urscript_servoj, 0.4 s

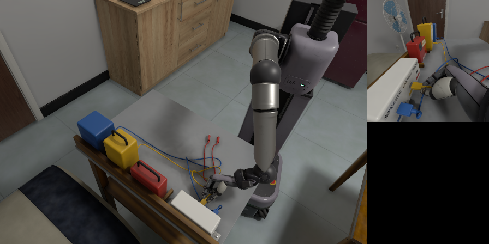R joints 105 -4 18 73 89 68 31, 610 -179 38, 74 -27 -62, -42 -90 -10, 0, tips 9 34 104, 13 49 106, 5 37 61, -8 34 54. Torso joints 707. Base. Camera 992 -169 788, -65 -20 -73, -36 93 7
servoj([1.8384, -0.0657, 0.3174, 1.2815, 1.5473, 1.1891, 0.5358])
rq_move(255)
set_thumb([0.009, 0.034, 0.104])
set_index([0.013, 0.049, 0.106])
set_middle([0.005, 0.037, 0.061])
set_ring([-0.008, 0.034, 0.054])
set_torso([0.707])
set_base([0.000, 0.000, 0.0000])

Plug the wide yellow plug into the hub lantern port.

servoj([1.8140, -0.0749, 0.3091, 1.2353, 1.5487, 1.2058, 0.5061])
set_thumb([0.013, 0.035, 0.104])
set_index([0.013, 0.045, 0.105])
set_ring([-0.008, 0.034, 0.053])
